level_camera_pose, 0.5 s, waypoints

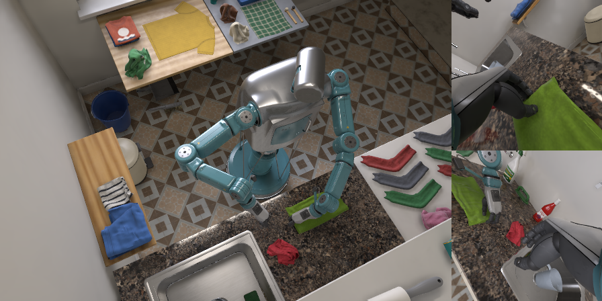R 179 1437 323, 0 100 0, 73 0 -68, 36, tips 15 21 125, 21 72 125, 4 73 125. L 382 1614 348, 0 100 -1, 90 0 43, 25, tips 15 -26 124, 21 -66 125, 4 -67 125. Base. Camera 2539, 3 92 40, 100 -3 0
R545859331500600500573500432036t500500500i500500500m500500500 L595903337500600499590500543025t500500500i500500500m500500500 B500500500

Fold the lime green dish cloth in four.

Rm500501500 L597904338500600499590500543010t500493500i500511500m500508500
